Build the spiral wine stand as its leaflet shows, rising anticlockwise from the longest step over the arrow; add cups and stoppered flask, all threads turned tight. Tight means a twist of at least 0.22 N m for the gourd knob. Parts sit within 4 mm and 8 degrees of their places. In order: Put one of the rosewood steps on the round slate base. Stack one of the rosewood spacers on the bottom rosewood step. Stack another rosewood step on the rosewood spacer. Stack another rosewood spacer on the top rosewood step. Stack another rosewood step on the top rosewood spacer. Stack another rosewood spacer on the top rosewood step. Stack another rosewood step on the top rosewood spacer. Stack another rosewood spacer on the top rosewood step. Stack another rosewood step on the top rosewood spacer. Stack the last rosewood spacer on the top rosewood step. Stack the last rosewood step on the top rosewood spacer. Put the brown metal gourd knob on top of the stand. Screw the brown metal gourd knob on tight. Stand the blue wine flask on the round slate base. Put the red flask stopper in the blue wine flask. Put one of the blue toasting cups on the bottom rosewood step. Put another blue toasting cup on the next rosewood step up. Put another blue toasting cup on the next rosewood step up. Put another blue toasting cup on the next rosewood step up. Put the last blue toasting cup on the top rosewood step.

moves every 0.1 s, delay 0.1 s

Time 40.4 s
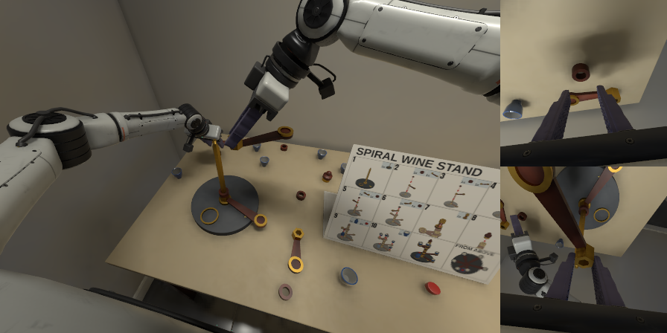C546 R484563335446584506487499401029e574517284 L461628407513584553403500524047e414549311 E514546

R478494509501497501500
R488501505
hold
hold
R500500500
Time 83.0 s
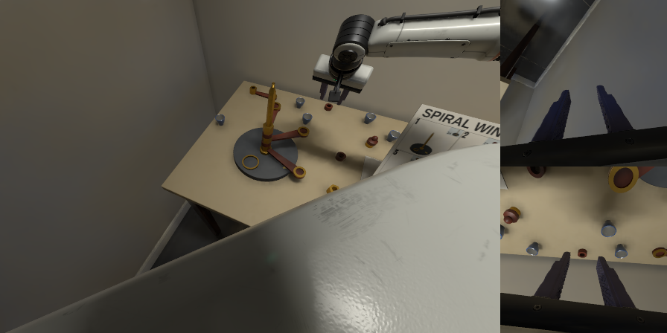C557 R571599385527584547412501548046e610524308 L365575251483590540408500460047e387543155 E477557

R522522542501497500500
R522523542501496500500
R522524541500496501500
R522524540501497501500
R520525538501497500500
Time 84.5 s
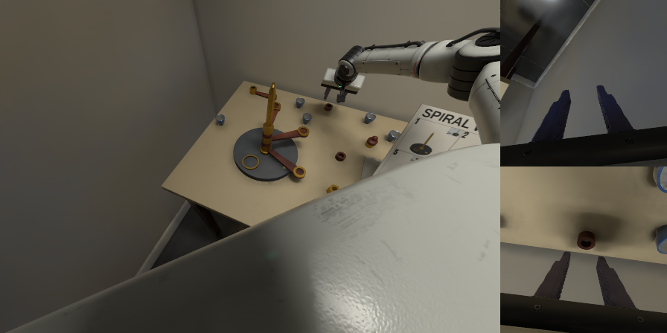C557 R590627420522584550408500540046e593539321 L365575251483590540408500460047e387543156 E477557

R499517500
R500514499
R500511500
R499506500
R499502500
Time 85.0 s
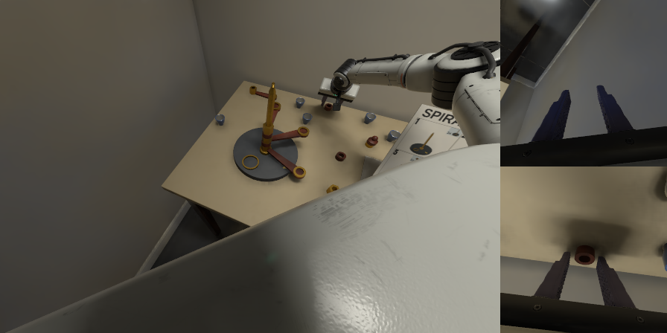C557 R589634420522584550408500540046e591543321 L365575251483590540408500460047e387543155 E477557

hold
R501500500500500500460
R501500500500500500460
R500501500500500500460
R500501500500500500464
hold
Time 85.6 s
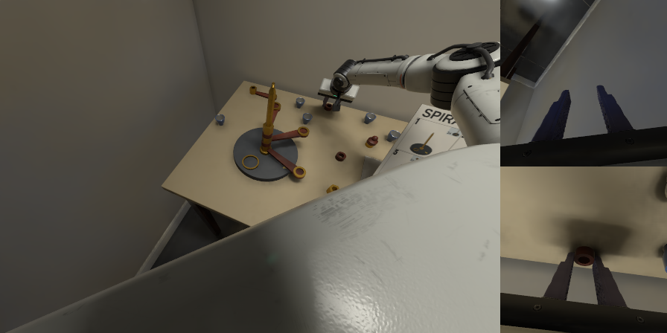C557 R589634420522584550408500540032e590543321 L365575251483590540408500460047e387543156 E477557

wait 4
R497489499500499500500
R492476497500497500500e512481495
R481468492500493500500
R470467487500489500500
R463468485500487500500
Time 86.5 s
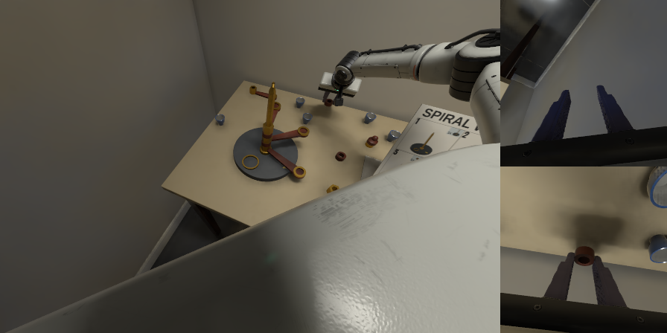C557 R583624417518583552405500533032e598534318 L365575251483590540408500460047e387543156 E477557

R460470483499485500500
R458471482499484500500e511486492
R457472482500484500500e508485493
R457473482500484500500
R457474481499485500500
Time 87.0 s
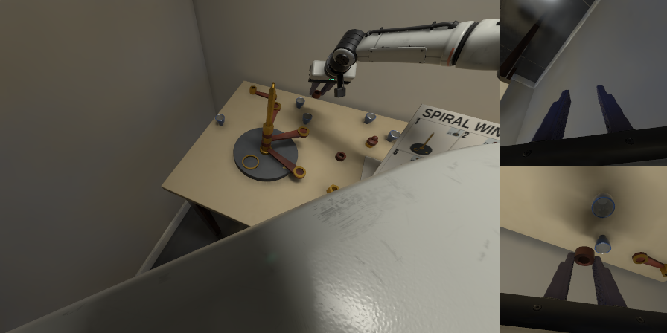C557 R558605406501583555400500501032e604526314 L365574251483590540408500460047e387543156 E477557

R456473481499484500500
R456473481499484500500
R456473480500484501500
R456475479500484501500e497490501
R457477477500484500500e495488502
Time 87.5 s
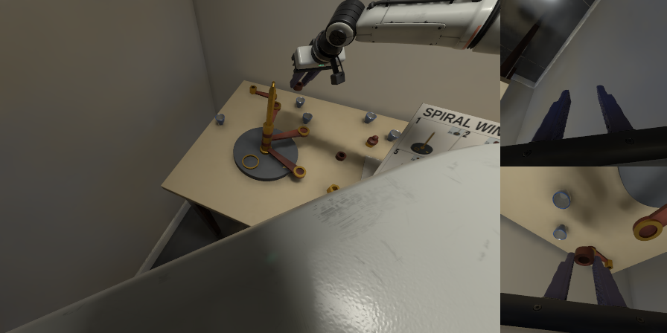C557 R534591395484583553404500471032e603522313 L365574251483590540408500460047e387543156 E477557

R457478475499484500500e493489503
R457481472499483500500e493492503
R458483470500483500500e493492503
R459486468500483500500e492493504
R459488465500483500500e492493504
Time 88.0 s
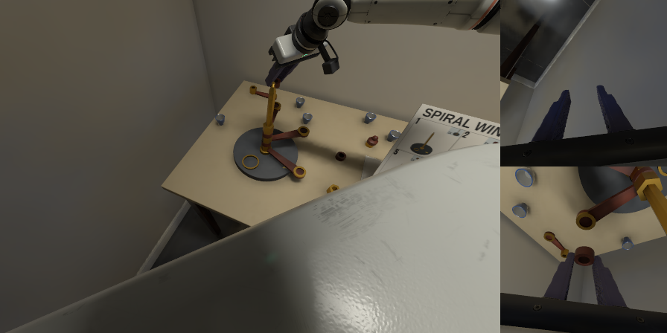C557 R513581380470583546416501445032e599517315 L365574251483590540408500460047e387543156 E477557

R461492463499484501500e491494504
R462494461499484501500e489495505
R463497460500483500500e488496506
R464499458500484500500e485496507
R465500458499484500500e484495507
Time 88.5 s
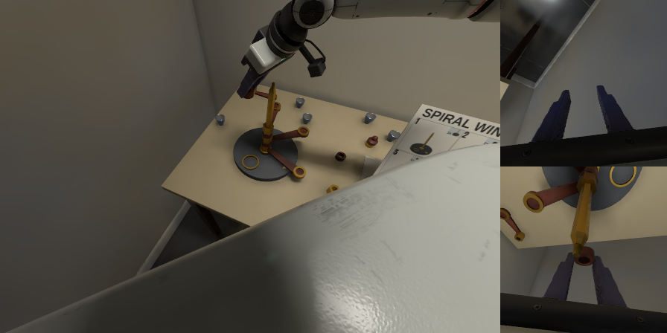C557 R490578357457584534440501420032e592514318 L365575251482590540408500460047e387543155 E477557

R465500458499484500500e483494507
R465500458500484501500
R466500457500484501500
R467500457499484500500
R467500459499485500500e473494507
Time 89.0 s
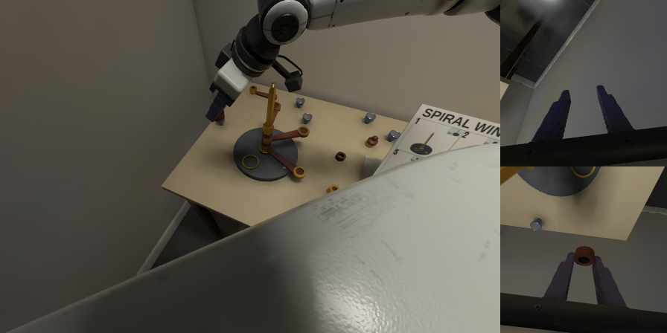C557 R473578335449584520464500407032e580512323 L365575251482590540408500460047e387543156 E477557

R472500466500487500500
R479499474500490501500
R489500485499495501500
hold
hold
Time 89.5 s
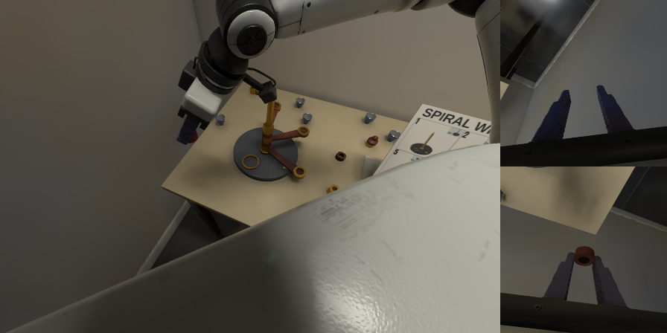C557 R462578321446584510481500402032e572510324 L365574251483590540408500460047e387543156 E477557

hold
B500500498
B500500490
B500500479
L501500501 B500500468
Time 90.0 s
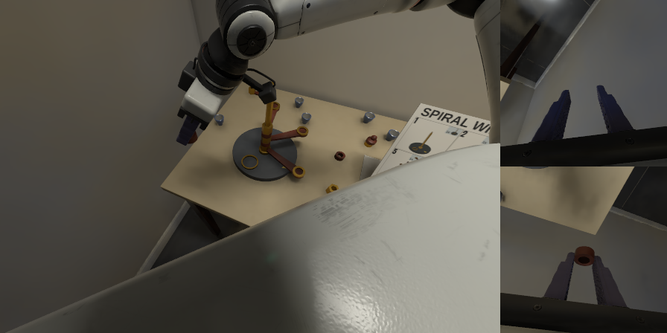C557 R462578321446584510481500402032e572511325 L365575251483590540408500460047e387543156 E477557

B500500458
L500500501 B500500449
R501500500 B500500441
B500500435
B500500429
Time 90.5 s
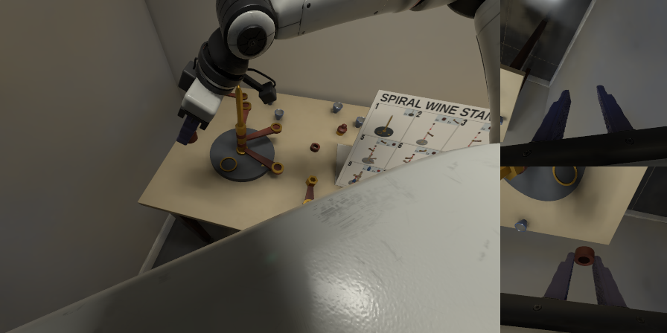C557 R462578321446584510481500402032e572511324 L365575251483590540408500460047e387543156 E477557

L501500501 B500500425
B500500423
B500500423
B500500425
B500500427
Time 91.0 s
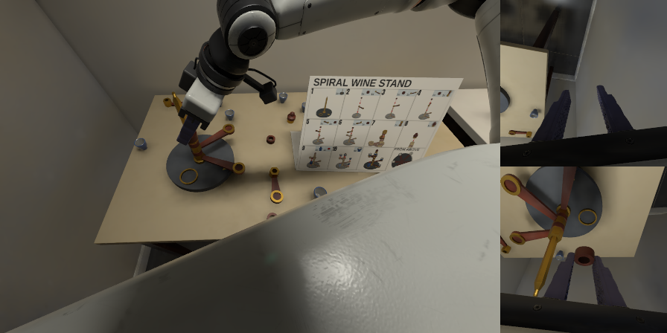C557 R462578321446584510481500402032e575511322 L365575252483590540408500460047e385543159 E477557

B500500431
B500500437
B500500444
L499499499 B500500452
B500500462
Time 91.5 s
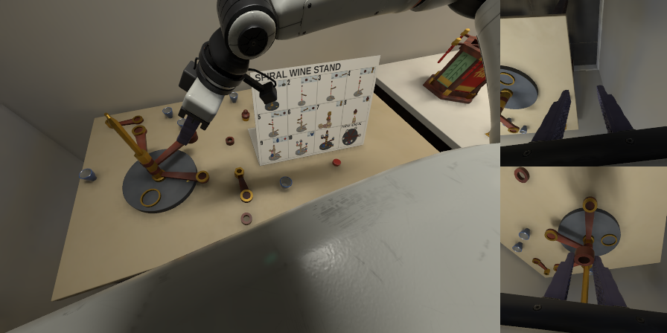C557 R462578321446584510481499402032e574511323 L365575252483590540408500460047e385543158 E477557

L500500499 B500500472
R499500500 B500500482
L499500498 B501500493
R499500500 L499500499 B509500499
B524500501
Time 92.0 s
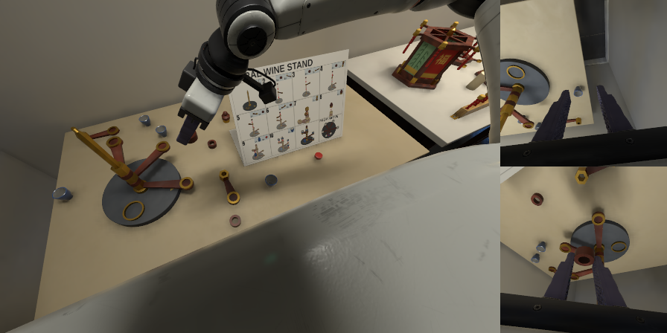C557 R462578321446584510481500402032e571511326 L365574251482590540408500460047e386543157 E477557

B539500500
L499502503 B548500500
B549500500
B543500500
B530500500
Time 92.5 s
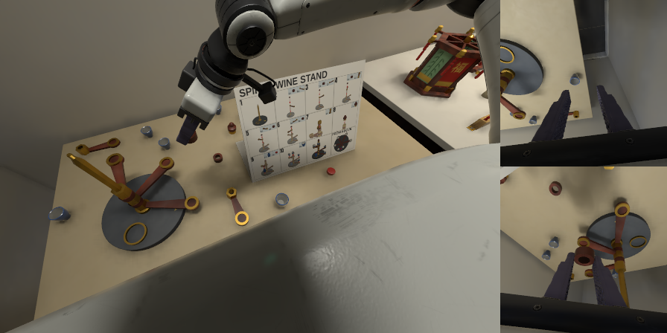C557 R462578321446584510481499402032e571510326 L365575251483590540408500460047e386543157 E477557

B514500500
R501498497501500500500
R501498497
hold
hold
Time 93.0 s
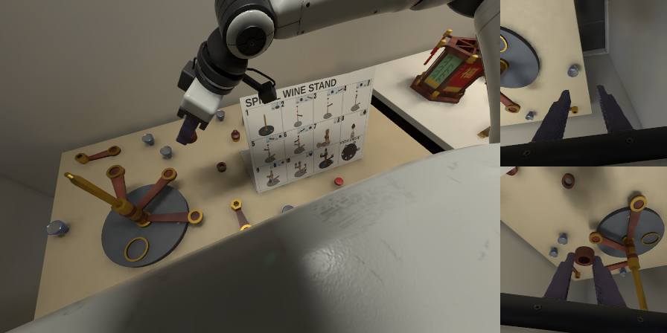C557 R462578321446584511481500402032e572510325 L365574251483590540408500460047e387543156 E477557

hold
hold
R491495492 L497506514
R480489484500499500500 L494513530501500500500
R472485478500498500500 L491519541502500501500
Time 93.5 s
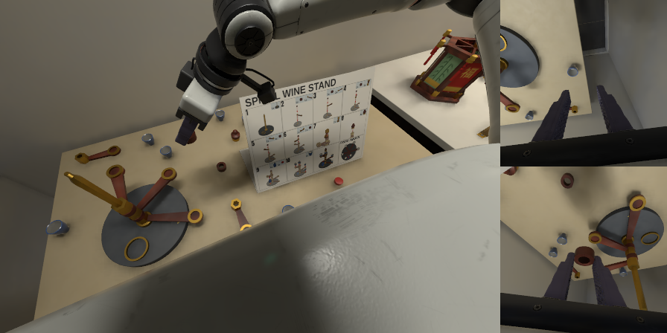C557 R458575317446584510481500402032e567509325 L363577257483590540408500460047e384540159 E477557

R469483474500498500500 L490521546
R467481473500498500500e463483494 L491521549502500501500
R467481473500498500500e463483492 L491521550503500501496
R467481472500498501500e464487491 L490521549
R467482472500498501500e465489489 L490521549503499502500
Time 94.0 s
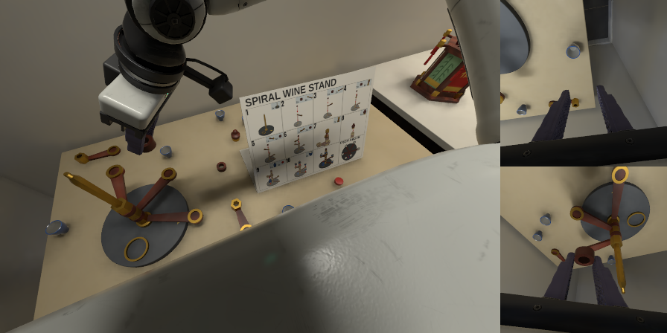C557 R442566304446584509485500401032e547501321 L359588281482589543408500460047e373532180 E477557

R467483472500498501500e464490487 L490521549
R467483473500498501500e466491486 L490521549503500501500
R471487476500498501500e470493486 L490521549503500501500
R476491480500498500500 L490521549
R485497488 L491520550502500502500e502501549
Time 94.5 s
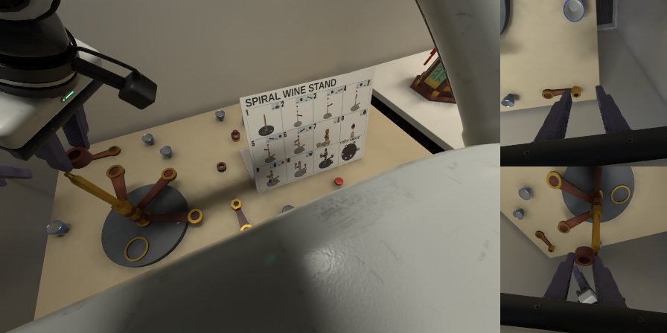C557 R424558288446584507488500401032e529496313 L352601311480587545409500459043e370530206 E477557

R492503494 L491521550503500502500e506502548
L490522549503500501500
L490522548503500501500
R500499500 L491524545
L492525539502499502500
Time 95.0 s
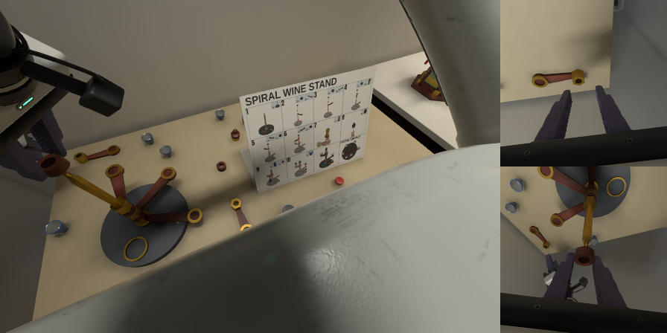C557 R421558287446584506489500401032e527496312 L348611334479585548409501459043e375535233 E477557

L494523527502499502500
L497519514
L498511505
hold
hold
